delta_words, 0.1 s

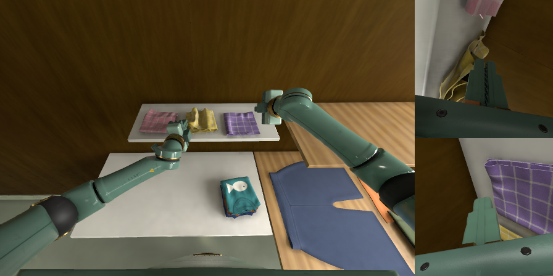R 199 404 519, -18 64 75, 1 76 -65, 0. L -94 462 499, 14 21 97, -16 -96 23, 2. Base. Head 0 48. Camera 1659, 0 74 67, 100 0 0

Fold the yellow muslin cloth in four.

R right 0 L right 0 tipaway 0 close 2
